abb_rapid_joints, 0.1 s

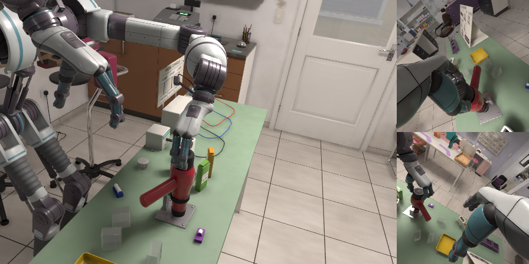R joints 34 99 14 127 88 -73 40, 556 -414 436, 0 0 -100, 100 0 0, 119, tips 21 -14 152, 30 130 154, 6 130 155. L joints 113 19 -88 88 101 -57 -22, 706 -184 226, -1 0 -100, -4 100 0, 49, tips 22 -24 153, 30 -93 154, 5 -94 154. Torso joints 457. Camera 938 -929 740, -22 85 -48, 94 31 11
T_ROB_R: MoveAbsJ [34.3,99.4,14.0,126.7,88.1,-73.4,40.4], vmax, fine, tool0;
T_ROB_R: g_MoveTo 119.0;
T_ROB_R: Set_thumb [21.3,-13.6,151.9];
T_ROB_R: Set_index [30.0,129.6,153.6];
T_ROB_R: Set_middle [5.7,130.3,154.5];
T_ROB_L: MoveAbsJ [113.0,18.7,-88.0,87.6,101.1,-56.6,-22.4], vmax, fine, tool0;
T_ROB_L: g_MoveTo 49.1;
T_ROB_L: Set_thumb [21.8,-23.9,152.9];
T_ROB_L: Set_index [30.2,-92.8,154.3];
T_ROB_L: Set_middle [5.1,-93.9,154.3];
Set_torso [457.1];

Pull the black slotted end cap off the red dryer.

T_ROB_R: MoveAbsJ [34.1,99.6,14.0,126.7,88.1,-73.2,40.5], vmax, fine, tool0;
T_ROB_L: MoveAbsJ [116.7,20.5,-93.1,94.1,88.3,-49.9,4.6], vmax, fine, tool0;
T_ROB_L: g_MoveTo 34.4;
T_ROB_L: Set_thumb [23.6,-51.8,145.9];
T_ROB_L: Set_index [29.4,-73.1,150.3];
T_ROB_L: Set_middle [5.7,-81.6,151.4];
